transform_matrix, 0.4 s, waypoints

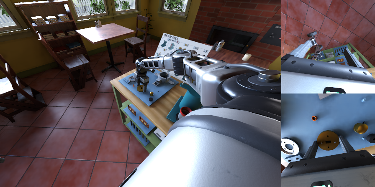R 514 -435 804, 0 0 -100, -100 9 0, 69. L 359 240 1004, -1 0 -100, 87 -50 0, 110. Base. Head -42 47. Camera 99 -53 1342, 51 -46 -73, -67 -74 0
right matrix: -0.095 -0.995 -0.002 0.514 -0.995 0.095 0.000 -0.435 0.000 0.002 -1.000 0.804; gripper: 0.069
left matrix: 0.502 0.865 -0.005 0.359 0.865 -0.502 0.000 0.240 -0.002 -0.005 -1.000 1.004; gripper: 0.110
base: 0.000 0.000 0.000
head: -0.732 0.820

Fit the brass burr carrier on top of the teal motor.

right matrix: 0.031 -1.000 0.001 0.432 -0.999 -0.031 -0.004 -0.460 0.004 -0.001 -1.000 0.918; gripper: 0.059
